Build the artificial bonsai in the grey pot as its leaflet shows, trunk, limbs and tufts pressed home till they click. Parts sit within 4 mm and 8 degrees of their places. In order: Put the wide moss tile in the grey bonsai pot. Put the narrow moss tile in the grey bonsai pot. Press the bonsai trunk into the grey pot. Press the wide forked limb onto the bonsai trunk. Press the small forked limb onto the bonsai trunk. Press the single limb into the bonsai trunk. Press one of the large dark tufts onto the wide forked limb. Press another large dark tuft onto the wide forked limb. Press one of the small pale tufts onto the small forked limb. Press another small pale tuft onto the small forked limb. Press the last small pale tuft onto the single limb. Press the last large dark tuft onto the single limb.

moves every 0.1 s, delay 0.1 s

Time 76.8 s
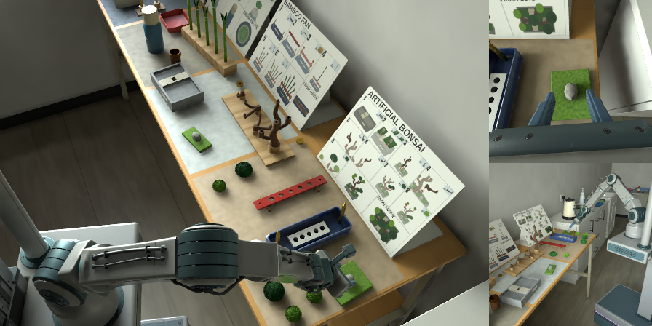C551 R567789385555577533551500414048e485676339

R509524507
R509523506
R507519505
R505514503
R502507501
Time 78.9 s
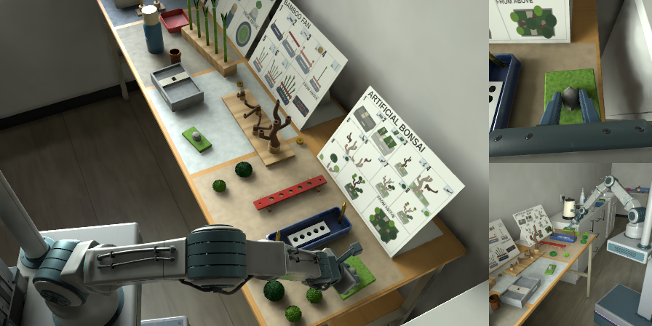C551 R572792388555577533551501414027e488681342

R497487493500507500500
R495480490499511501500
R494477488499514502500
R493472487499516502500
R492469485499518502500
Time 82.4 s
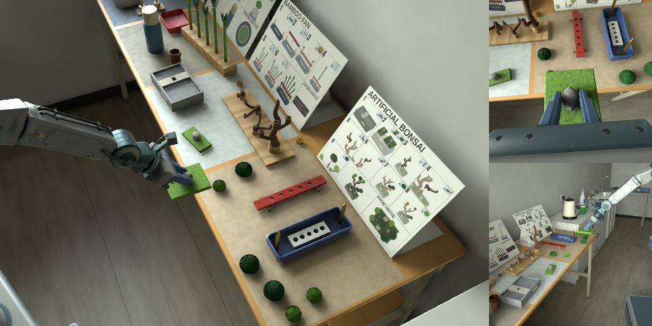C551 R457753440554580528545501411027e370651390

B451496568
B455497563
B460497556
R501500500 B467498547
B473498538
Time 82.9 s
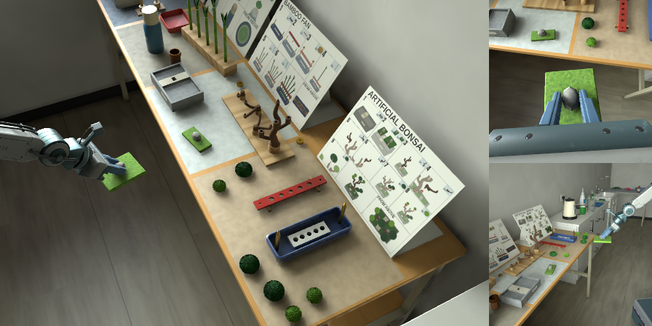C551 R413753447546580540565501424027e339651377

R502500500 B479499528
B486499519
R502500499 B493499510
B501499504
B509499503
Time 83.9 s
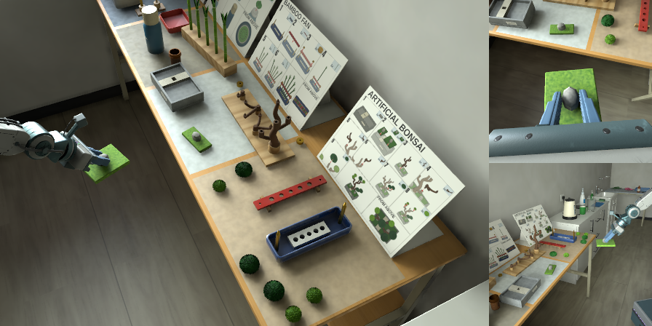C551 R405753457542580543570501429027e333651378

B552500512
B558501513
B563501513
B567501513
B570502512
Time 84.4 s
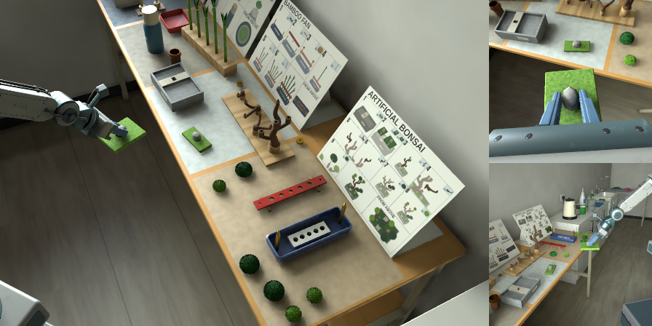C551 R414753485541580544572501431027e343651403

B573502512
B574502511
B575502509
B575502509
B575502508
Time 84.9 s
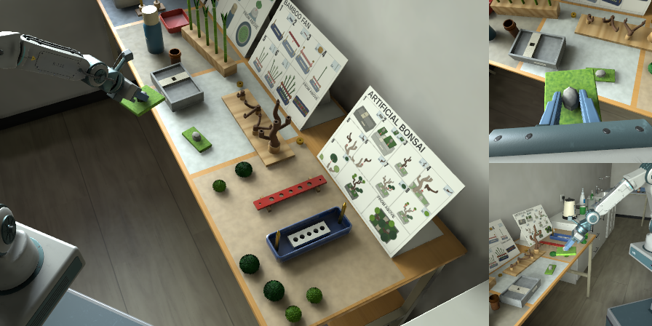C551 R423753523540580546575501434027e356651438

B573501507
B570501506
B566501505
B562501507
B557501506
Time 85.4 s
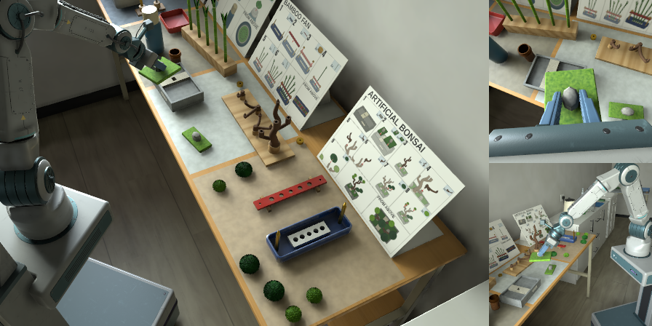C551 R433753559538580547577501436027e369651472

B552501504
B546501503
B539501503
B531501502
B523501501
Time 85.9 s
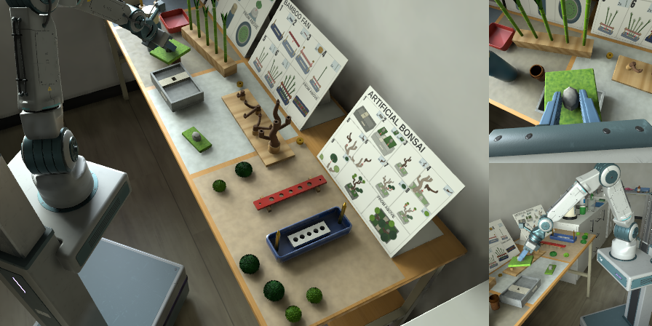C551 R439753583537580547578501437027e376651497

B515501499
B508501499
hold
hold
hold
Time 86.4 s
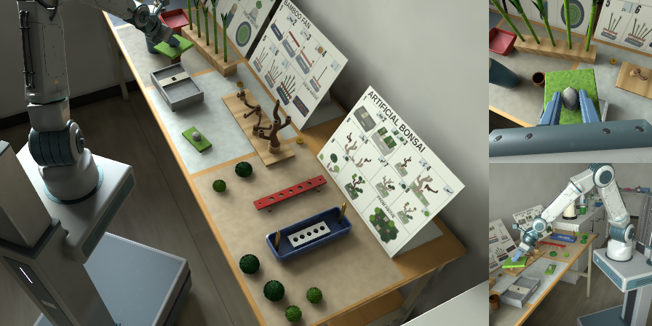C551 R441753588537580547578501437027e379651504

hold
R501510496499504500500 B500500500
R503521492498508499500
R503531489498511498500
R504536486498513498500
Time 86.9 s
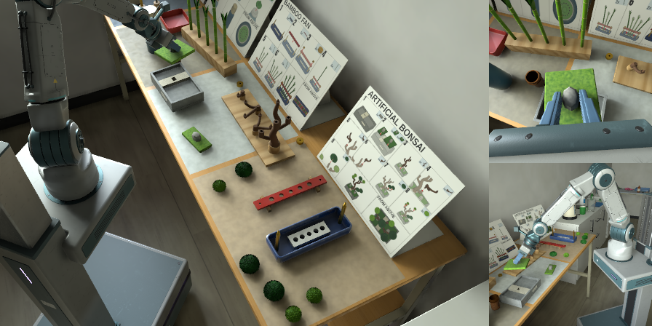C551 R442758586541580543573499432027e376653507

R505541483497515498500
R505543483496516498500
R504540485497514498500
R503535488498512498500
R502528492499507499500
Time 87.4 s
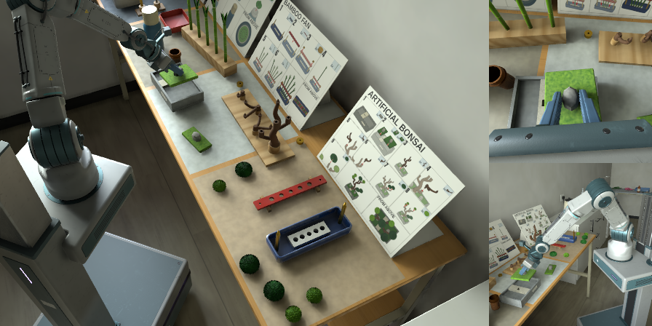C551 R444779577553581527553493416027e363668522

R501521496499503500500
R500511498
R500503499500501500500
hold
R500500500
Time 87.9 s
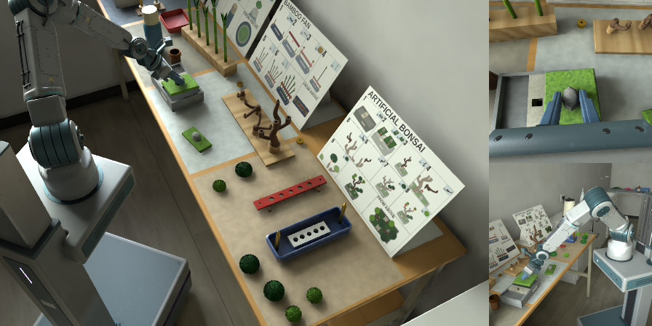C551 R444786576555581523548492413027e361676527

hold
R501502500499499500500
R502504500499499501500
R502505500
R501504500
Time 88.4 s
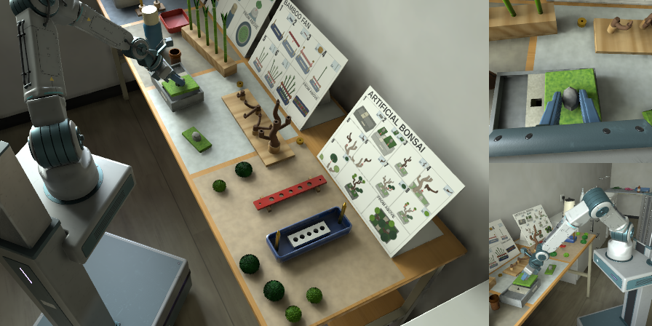C551 R445788576554581523549491413027e361677527

R500504501
R500504502
R501503502
R500503501501500500500
R500504500503500499500
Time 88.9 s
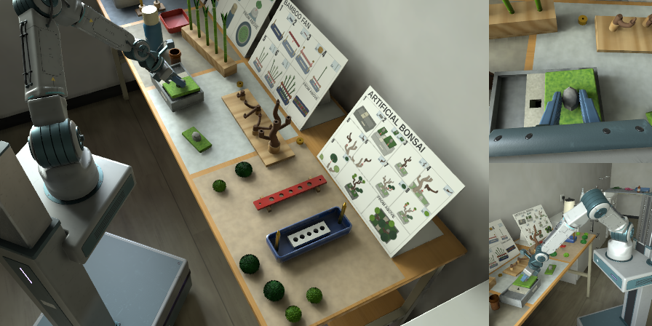C551 R445790576554581523549492413027e363678529

R500505500505500499500
R500505499505499499500
R500505499505499500500
R500505499504500499500
R500506499503500499500
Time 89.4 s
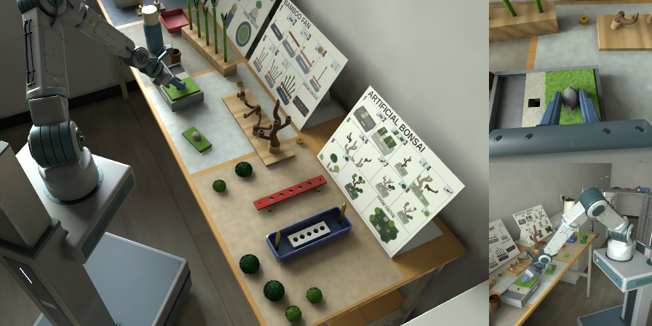C551 R445792576555578529549498413027e366677528

R500505500502500500500
hold
R500500500500500500500
hold
hold
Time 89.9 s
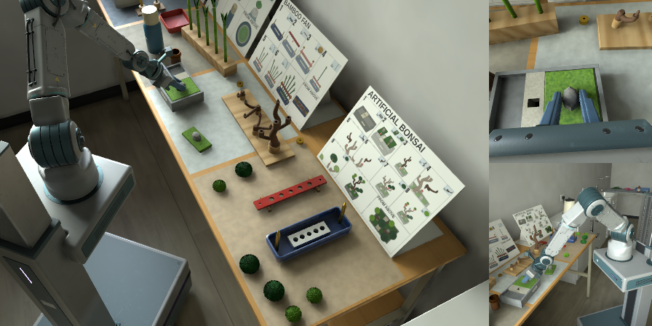C551 R445793576556577531549500413027e367677529

hold
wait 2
R501500500499500500514
hold
R500500500
R497493498
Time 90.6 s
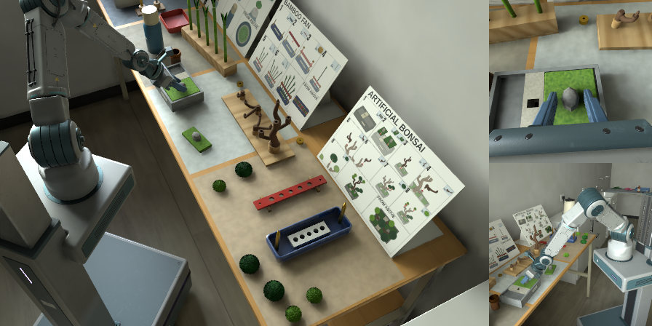C551 R445793576556577531549499413041e367677529

R494484496
R494479486500503500500
R499481473500508500511
R505488459500513500500
R511494451500517500500
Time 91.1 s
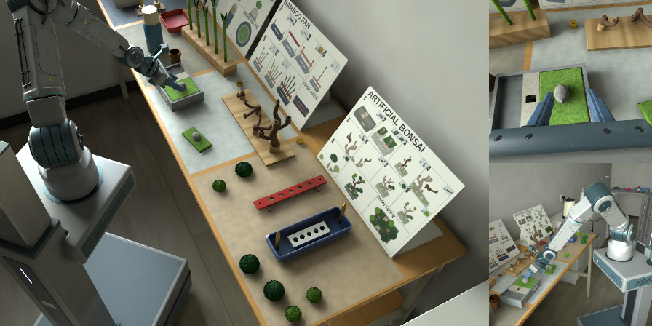C551 R443785568558577527543499410052e362672524

R515500446500519500500
R516504446500520500500
R517505446500519499500
R516505447499519499500
R514505451499518500500
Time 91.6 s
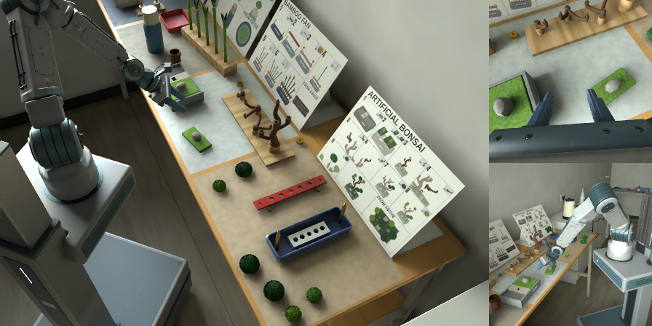C551 R450786540564577507511500401052e358672523

R513505457500515500500
R510505466500512500500
R508506474500509500500
R504504485
R502502493499502500500
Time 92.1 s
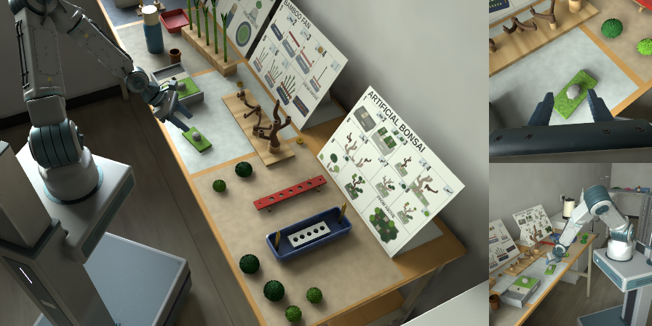C551 R455788522564577492488499401052e362674526

hold
hold
R502507500
R505513500501499500500
R508519500
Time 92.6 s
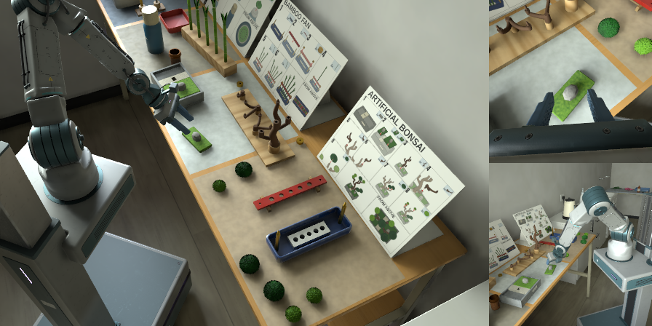C551 R456790521563577491487499401052e363675527

R509520500
R508519500
R507516500
R505513499
R504509500
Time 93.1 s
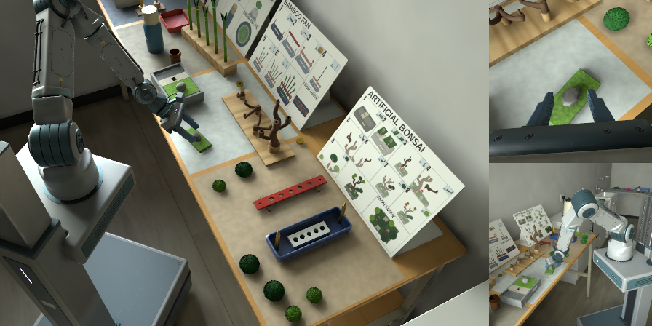C551 R460800521564577492488499401052e374680531

R502505500
hold
hold
R500499500500500499460
R500500500500500499460
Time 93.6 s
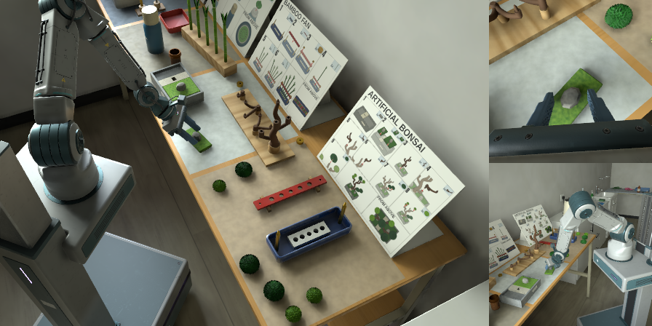C551 R461801521564577492488500401047e377681532

R500500500500500500466
hold
R500499500
R500492500
R500485500
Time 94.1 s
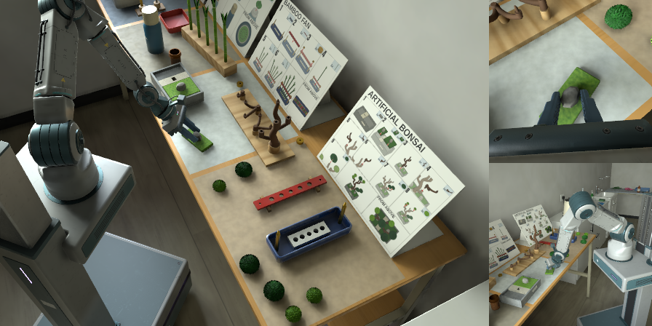C551 R461801521564577492488500401031e377681532

R500478500
R499477500
R499485500
R500494499
hold
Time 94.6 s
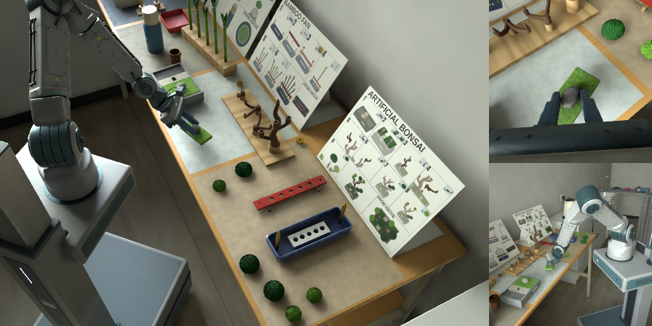C551 R461792521564577492488500401031e372675528

hold
R496492507503497502500
R491485516505493506500
R486476522508490509500
R483472527509488510500
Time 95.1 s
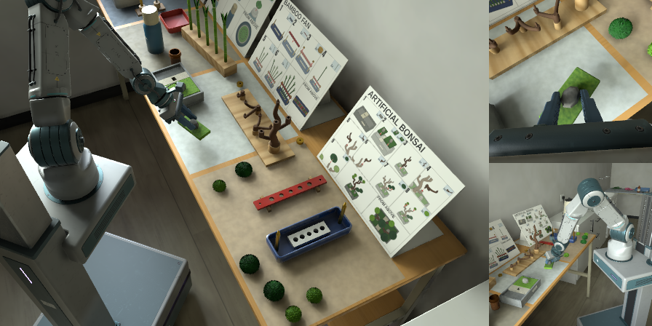C551 R458788525560580500495504400031e374669524

R480470535509483510500
R477471542507479509500
R478477545503475505500
R478485546500474502500
R480492547499473500500
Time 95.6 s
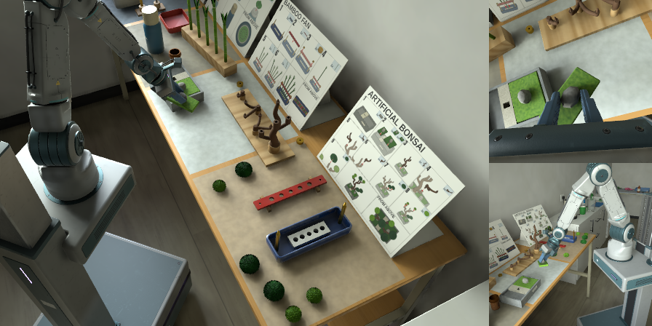C551 R448775545544586527528516405031e384650502

R481496547498473498500
R481500547498473497500
R480504550497474496500
R482507552496474494500
R482509554496474493500
